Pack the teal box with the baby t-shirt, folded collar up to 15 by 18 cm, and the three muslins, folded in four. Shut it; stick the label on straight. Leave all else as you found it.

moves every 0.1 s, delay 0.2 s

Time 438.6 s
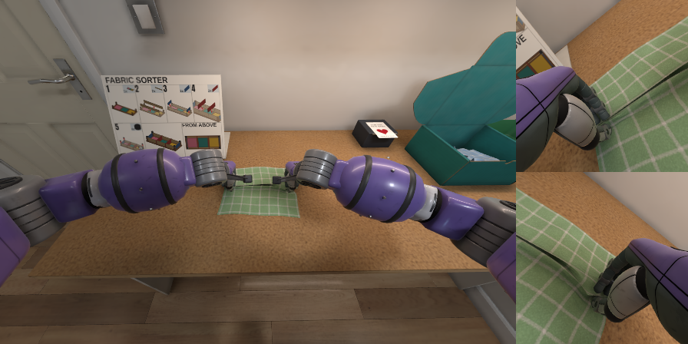C546 R527613342500600502498498600007t516539622i521560624m504563624r487560621e594564279 L478613343500600501501501400005t516460622i521440624m504438624r488441622e410556284 E500546

Rt500504499i500498500m500497500 Lt500498500
Rt501508497i500495499m500496499 L500502500t500494499i500504499m500502500
Rt501508497i500495499m500496499r500499500 Lt499505502i500498501m500500501r500497500
Ri500496499 Lt499504502i500498501m500499501r500501500
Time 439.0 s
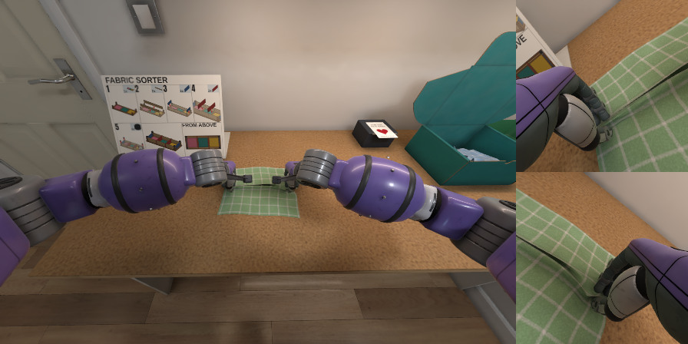C546 R527613342500600501498499600006t516540623i521560624m504562624r487558621e594564279 L478613343500600501501501400006t516461622i521441624m504439624r488443622e410556284 E500546

Rt500504499 Lt500498499i500502500m500501500
Rm500498500 Lt501491497i500505499m500503499
Rr500499500 Lt501492498i500504499
Rt500505499i500496499 Lt501492497i500505498
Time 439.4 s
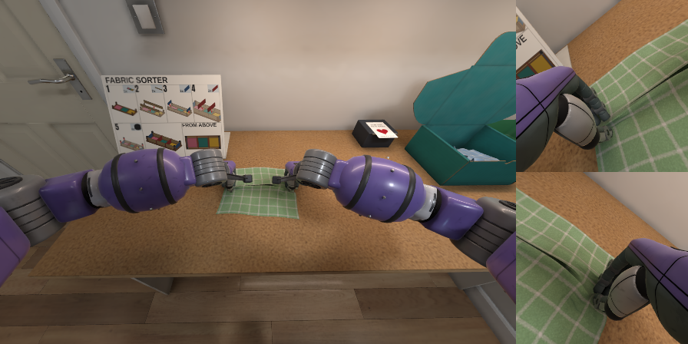C546 R527613342500600501498499600000t516543621i521558624m504560624r487557621e594564279 L478612343500600501501501400005t515461623i521441625m504439625r488443622e410556284 E500546

Li500506498m500502499r500501500
Rt500505498m500497499r500499500 Lt501493497
Rt500506498i499495498
Rr500499500
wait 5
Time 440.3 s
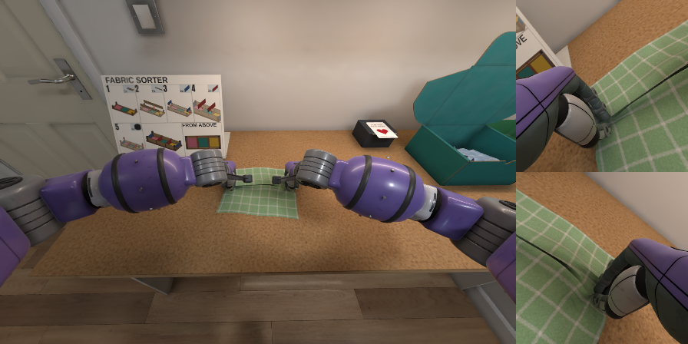C546 R526613342499600501498499600000t516544622i520559624m504559624r487555621e594564279 L478613343500600501501501400001t516457622i521442624m504442624r488444622e410556284 E500546

R501495500e501494502 L500495500
R501487500e502491504 L500487500
R501478502e502489505 L500478502
R500473503i500494498 L500474502
R500471506 L500471506e499484505
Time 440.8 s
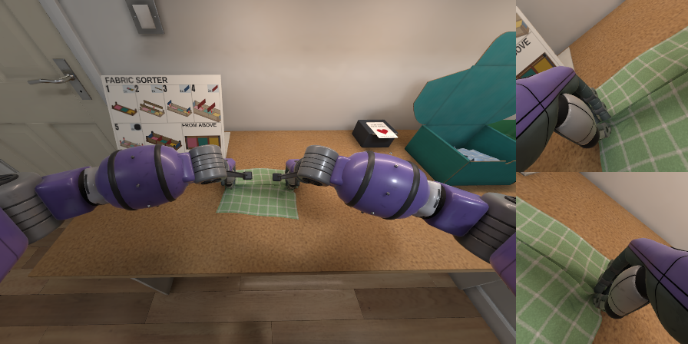C546 R527609342500600501498499600000t516544622i520559624m504559624r487555621e594562280 L478609342500600501501501400000t516457622i521443624m504442624r488444622e409555285 E500546

R500472509m500497499 L500472509e501484506
R500474513 L499474511e502485506
R500475516 L499475513
R500475516 L500475515
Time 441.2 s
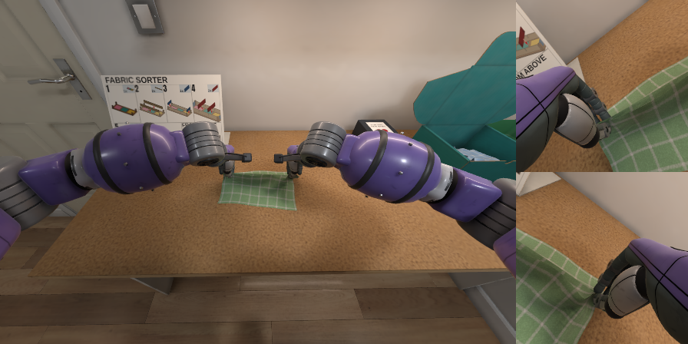C546 R527597345500600501498499600000t516544622i520559624m504559624r487555621e594557282 L478597345500600501501501400000t516457622i521443624m504442624r488445622e409550287 E500546

R500476517 L500476516
R500478518 L500478517
R500479518r500499500 L499479517
R500483515 L500483515
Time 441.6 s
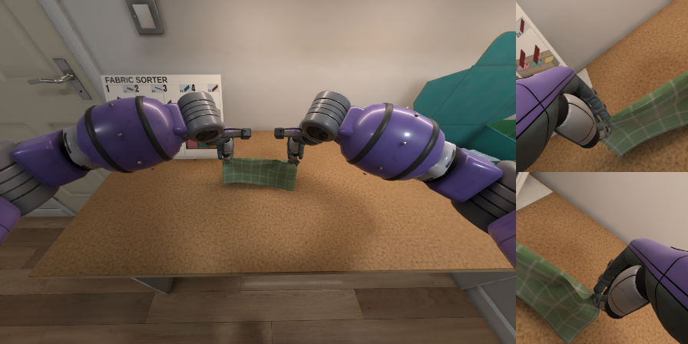C546 R527587352500600501498499600000t516544622i520559624m504558624r487555621e591552286 L478587352500600501501501400000t516457622i521443624m504442624r488445622e411544289 E500546

R501489511 L500489511
R500495506 L500495506
R500499502
hold
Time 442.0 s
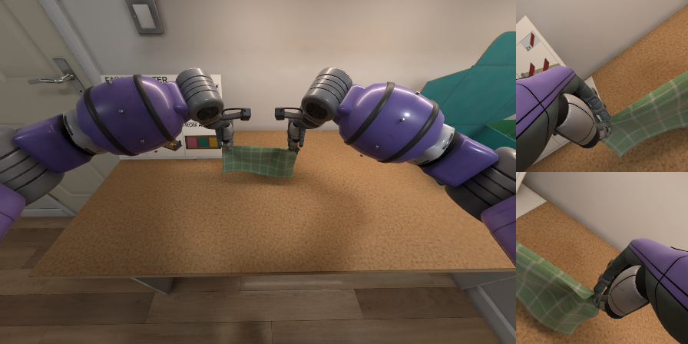C546 R527581358500600501498499600000t516544622i520559624m504558624r487555621e588548289 L478581357500600501501501400000t516457622i521443624m504442624r488445622e414541291 E500546

hold
hold
R500500500
hold
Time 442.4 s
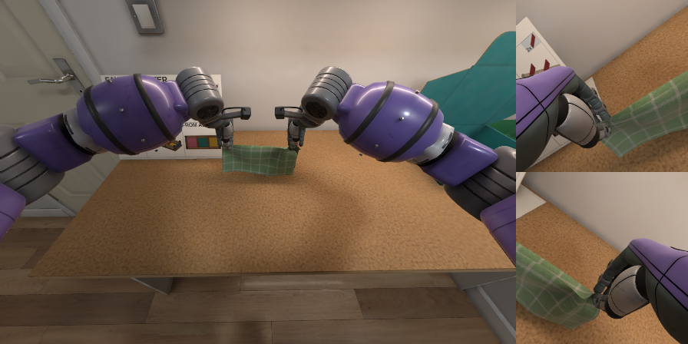C546 R527581358500600501498499600000t516544622i520559624m504558624r487555621e588548290 L478581357500600501501501400000t516457622i521443624m504442624r488445622e414541292 E500546

hold
hold
hold
hold
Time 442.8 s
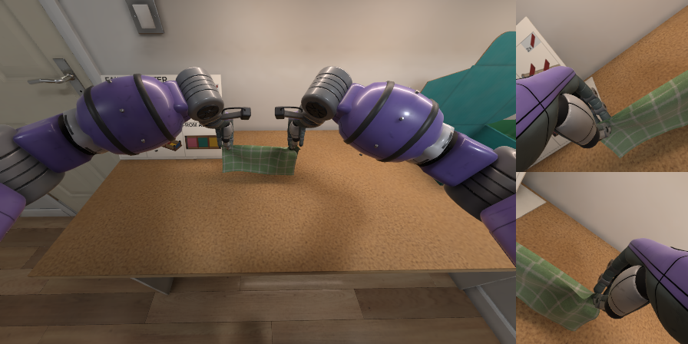C546 R527581358500600501498499600000t516544622i520559624m504558624r487555621e588548290 L478581357500600501501501400000t516457622i521443624m504442624r488445622e414541292 E500546

hold
R500505498501500500500 L500505498501500500500
R500511496503500500500 L500511495503500500500
R500517492504500500500e508506493 L500516492504500500500
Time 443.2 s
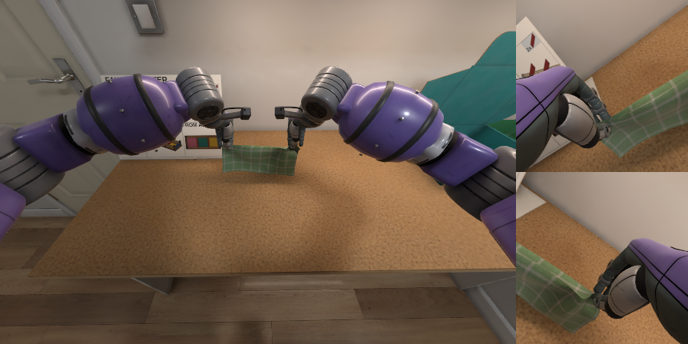C546 R527581358500600501498499600000t516544622i520559624m504558624r487555621e588548290 L478581357500600501501501400000t516457622i521443624m504442624r488445622e414541291 E500546

R501518490505500500500e509508491 L500518490505500500500
R501518488506500500500 L500518488506500500500
R500519486507500500500 L500518486507500500500
R500518484508500500500 L500517484508500500500e491510491
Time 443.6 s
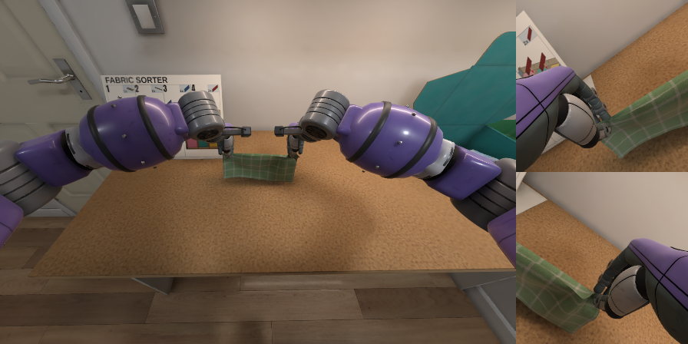C546 R527588355500600508499492600000t516544622i520559624m504558624r487554621e591551287 L478588354500600508501508400000t516457622i521443624m504442624r488445622e412545289 E500546

R500517483508500500500 L500516483508500500500e492510491
R501516483508500500500 L500516483508500500500e493512491
R500517483508500500500 L500517483508500500500e494514491
R501516483508500500500 L500516483508500500500
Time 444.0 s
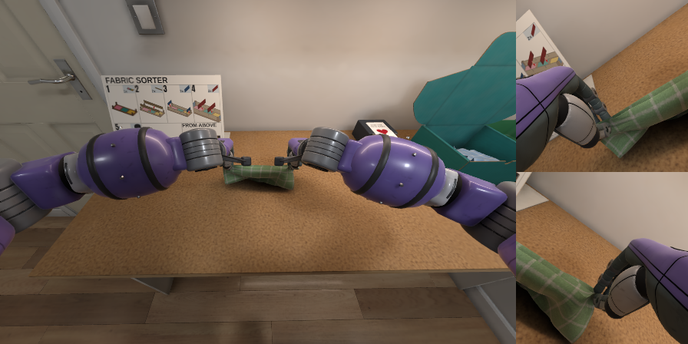C546 R527595348500598519498481598000t516544622i520559624m504558624r487554621e595557281 L478595348500598519501519402000t516457622i521443624m504442624r488445622e408550286 E500546

R500516483508500500500 L500516483508500500500
R500516482508500500500 L500516482508500500500
R500515482508500500500 L500515482508500500500
R501515481508500500500e505511486 L500515481508500500500
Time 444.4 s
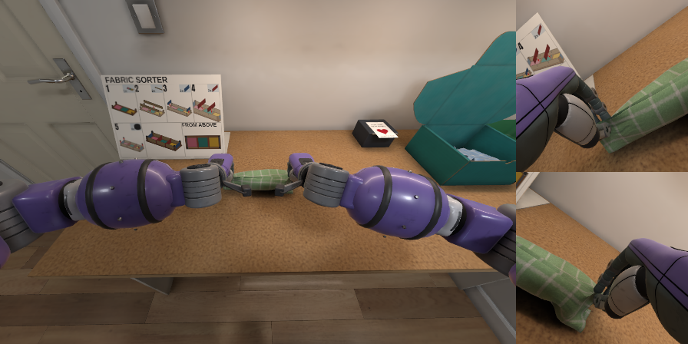C546 R527602341499595531498469595000t516544622i520559624m504558624r487554621e598563275 L478601341500595531501531405000t516457622i521443624m504442624r488445622e405556281 E500546

R501514481508500500500e504510487 L500514481508500500500
R500513481506500500500e503509488 L500514481506500500500
R500512482 L501512481
R500509485 L501508485
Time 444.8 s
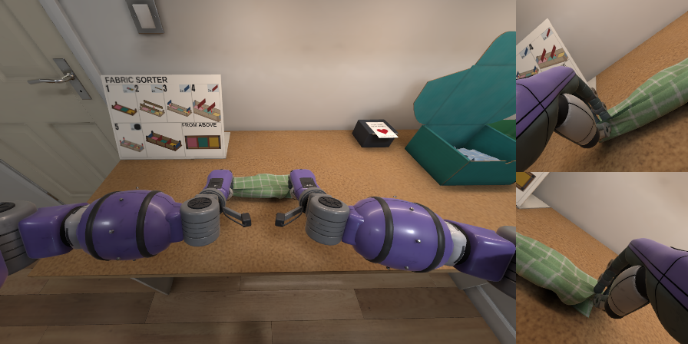C546 R527607334499591542498458591000t516544622i520559624m504558624r487554621e601568269 L478607333500591542501542409000t516457622i521442624m504442624r488445622e404562277 E500546

R500507489 L500506489e501503498
R500503495 Le501499501
L500501499
R501500500
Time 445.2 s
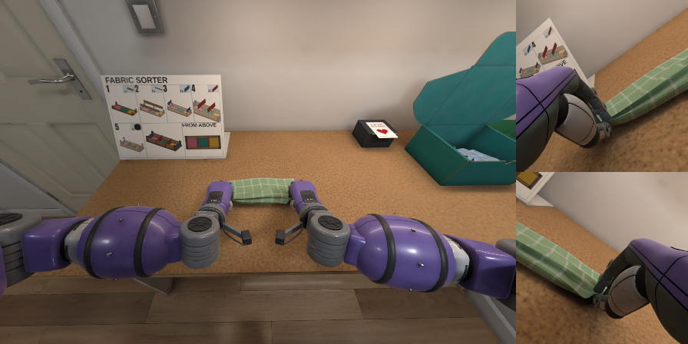C546 R527611328499590543499457590000t516544622i520559624m504558624r487554621e601571266 L478611328500590543501543410000t516457622i521442624m504442624r488445622e404565274 E500546

hold
hold
R500500501 L500500501
R500499502t500503499i500495499m500499500r500502500 L500499502t500497499i499503499m500501500r500499500
R500499502501500500500t500495501i501500500m500502500r500506500 Lt500505501i500499500m500498501r500495500
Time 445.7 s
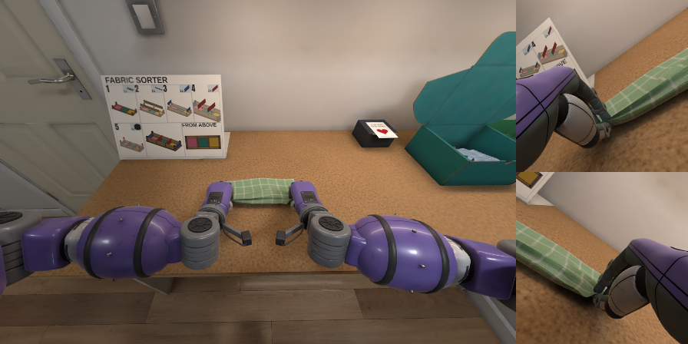C546 R527611328499590543499457590000t516544622i520559624m504558624r487554621e602571265 L478611328500590543501543410000t516457622i521442624m504442624r488445622e404565275 E500546

R500499502t499489502i500503501m500503501r500507500 L500499502t499510502i500496501m500496501r500493500
Rt499484502i500509501m500508501r500510500 Lt499515502i500491501m500493501r500490500
R500499502t500492502i500504501m500503501r500503500 L500499502501500500500t499509502i500495501m500497501r500496500
R500499502t500492500i500506500m500506500r500506500 L500499502t500509501i500493500m500494500r500493500
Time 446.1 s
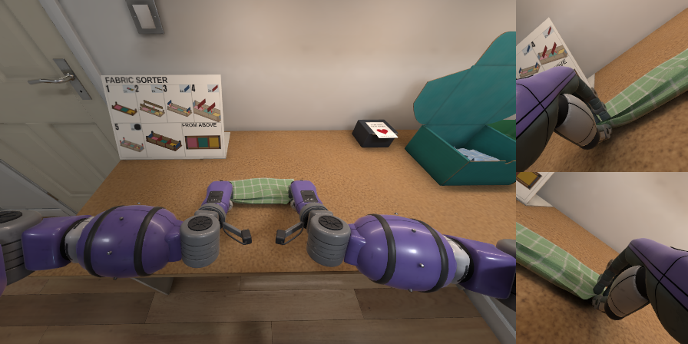C546 R527611329499590544499456590005t515539623i521559625m504560625r487560621e602571266 L478610328500590543501543410006t516461623i521441625m504440625r488440622e404565275 E500546

R500498502499500500500t500493500i500506500m500506500r500507500 L500498502500500500500t500503500i500498500m500498500r500498500
R499497499498500500500 L500495498496500500500t500507500i500493500m500493500r500493500
R499496496496500500500 L500491494492501501500t500502500i500499500m500498500r500499500
R500494495495500500500 L500485495489504502500t500506500i500494500m500494500r500494500
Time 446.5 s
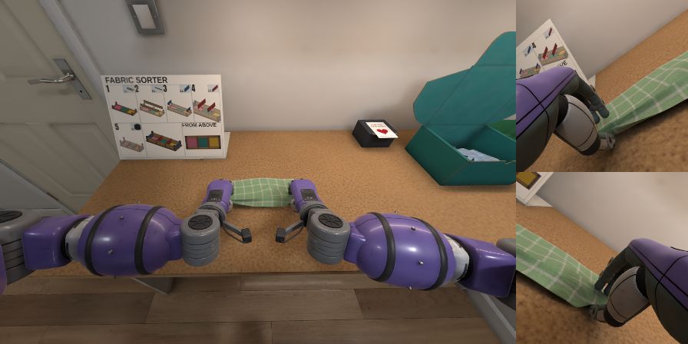C546 R527610330499590543499457590025t515527624i521567625m504567625r487568621e601570266 L478610329500590543501543410025t515473624i521433625m504433625r488432622e404565275 E500546

R501492496494500500500 L501483497488508503500t500507500i500493500m500493500r500493500
R501491498493499499500 L501483500488511503500r500494500
R501491499492499499500 L502485501489513502500i500497500
R502490500492499500500 L503488503492514502500
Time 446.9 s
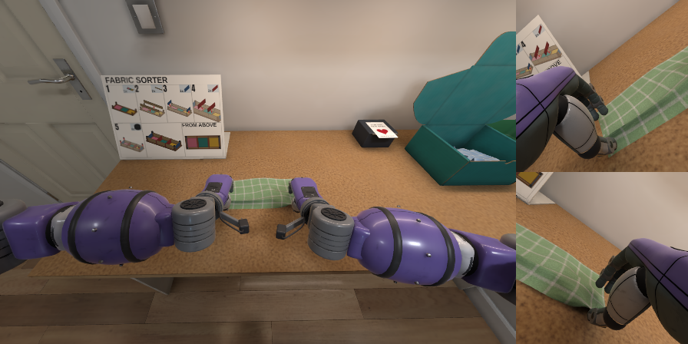C546 R527608328499593537498463593031t515524624i521570625m504570625r487571621e602569267 L478605327500595530495530405037t515479624i521427625m504427625r487426622e402559277 E500546

R502489500493498500500 L505489505494515502500e493480502
R503488501493498499500 L506489507495516502500e496480503
R504488501493497499500 L509490509495516501500e498483504
R506488502493497500500 L511491510496516501500
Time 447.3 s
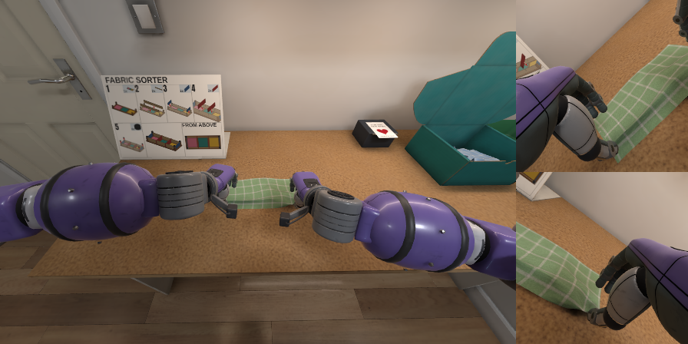C546 R528604327499596527496473596031t515524624i521570625m504570625r487571621e603565269 L480599327501598518474517405044t514483624i521424625m504423625r487423622e399551277 E500546

R508488503494496500500 L512493511496516501500
R511486504494495500500 L514493511495517501500
R514486504494495499500 L514494511495516502500
R516486505494496499500 L515495510496516502500
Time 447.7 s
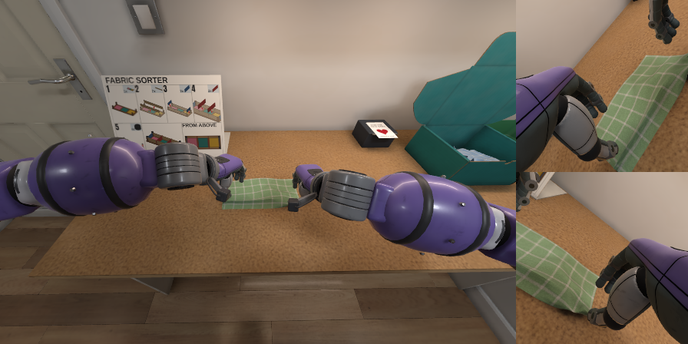C546 R530599327499599517491483598031t515524624i521570625m504570625r487571621e605559270 L484596331502599511452511413044t514483624i521424625m504423625r487423622e399545280 E500546

R518486505494496499500e512481495 L516497509496516501500
R518486505495496500500e512481493 L516498507496516501500
R517486505495495500500 L516499505497517501500
R517486505495495500500 L517499505499517501500
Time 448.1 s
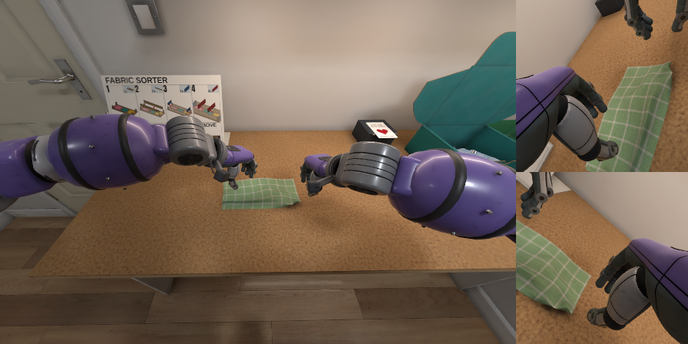C546 R537593329500600508485492598031t515523624i521570625m504570625r487571621e610552268 L490594335502600504433504426044t514483624i521424625m504423625r487423622e404541285 E500546

R516487504496496500500 L518501505500516500500e516497511
R516487504498496500500 L520501505500517500500
R515488502500496500500 L520502505500517500500
R516488501500496500500 L521503505500517500500
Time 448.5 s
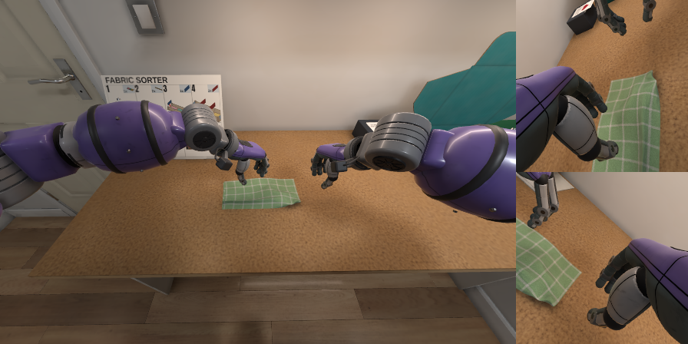C546 R544587331499600502478498598031t515523624i521570625m504570625r487571621e614546265 L498594337501600501417501444044t514483624i521424625m504423625r487423622e411539290 E500546

R516488500500497500500 L522503505500516500500
R517488500500497500500 L523504505500517500500
R518488500500496500500 L523505505500517500500
R518488499500496500500 L524506506500517500500
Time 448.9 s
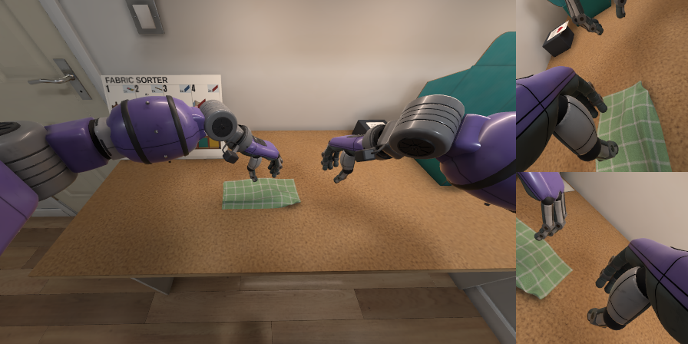C546 R551582331499600501473499596031t515523624i521570625m504570625r487571621e617542261 L507595339501600500406501466044t514483624i521424625m504423625r487423622e420541295 E500546

R517488499500496500500 L525506506501516500500
R514491499500497500500 L520505504501513500500
R510494499500498500500 L514504503500509501500
R505497499 L507502502500505500500
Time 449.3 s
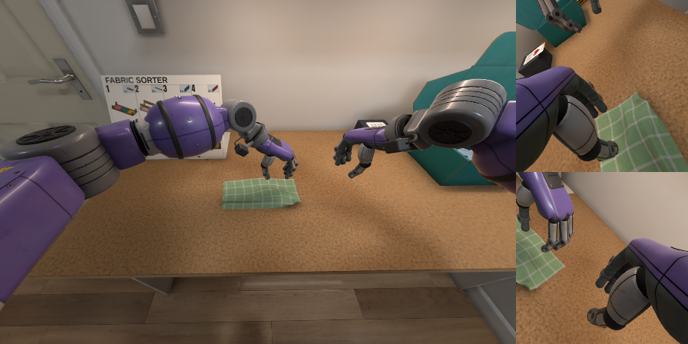C546 R558577331499600501467499594031t515523624i521570625m504570625r487571621e620539255 L517597342501600500401501490044t514483624i521424625m504423625r487423622e433544299 E500546

hold
hold
hold
hold
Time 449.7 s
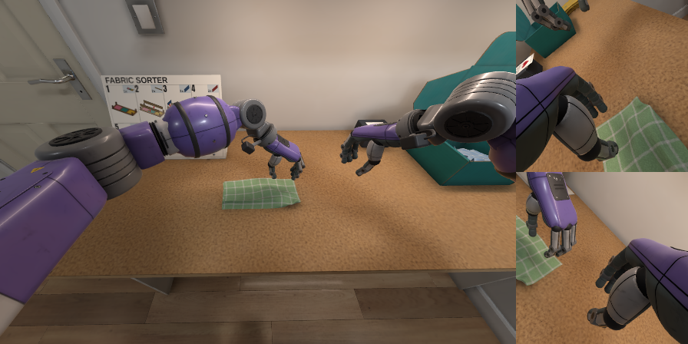C546 R561576331499600501466499594031t515524624i521570625m504570625r487571621e621538253 L521598342501600500400501499044t514483624i521424625m504423625r487423622e439546300 E500546

hold
L509510496500497500500t501499500i500501500m500501500r500501500e504500501
L518520492500496500500
L519527492500496500500
L513527497
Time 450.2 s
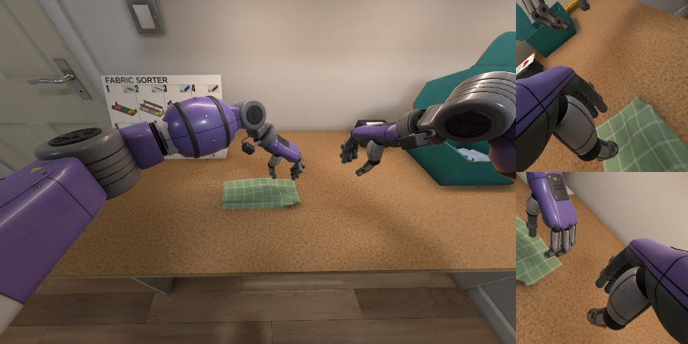C546 R561575331499600501466499594031t515524624i521570625m504570625r487571621e621538253 L522599342501600500400501497044t515483624i521424625m504424625r487424622e439546300 E500546

L506522499
L502514500
L500507501
L500505500
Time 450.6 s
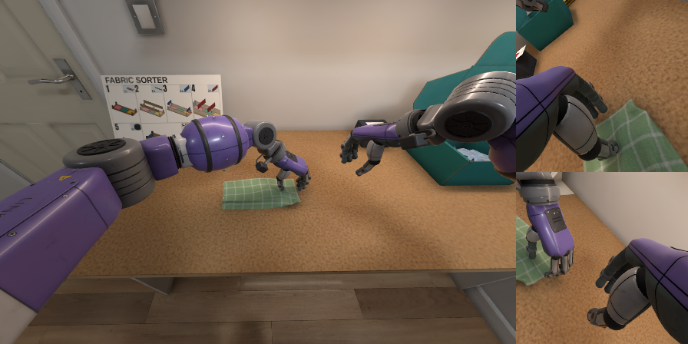C546 R561575331499600501466499594031t515524624i521570625m504570625r487571621e621538253 L528610340501600500400501494042t515482624i521425625m504424625r487424622e444551299 E500546

L500504500
L500503500
L500503500
Lt499500500
